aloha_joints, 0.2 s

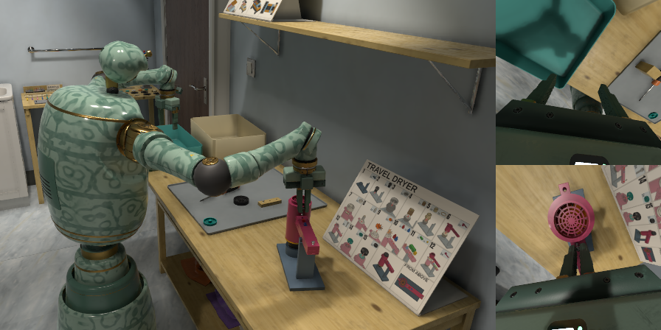R joints 87 90 -66 92 130 -120 -14, 409 -574 197, 4 -3 -100, 85 -53 5, 8. L joints 107 64 -86 116 139 -122 105, 439 301 210, 0 0 -100, 19 -98 0, 80. Torso joints 273. Base. Camera -426 -1387 792, 57 73 -38, 80 -60 3
[1.875, 1.123, -1.496, 2.032, 2.433, -2.121, 1.837, 0.73, 1.510, 1.565, -1.158, 1.613, 2.267, -2.103, -0.253, 0.07, 0.273, 0.000, 0.000, 0.000]

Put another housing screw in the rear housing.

[1.875, 1.123, -1.496, 2.032, 2.433, -2.121, 1.837, 0.73, 1.505, 1.564, -1.161, 1.612, 2.260, -2.092, -0.260, 0.05, 0.273, 0.000, 0.000, 0.000]
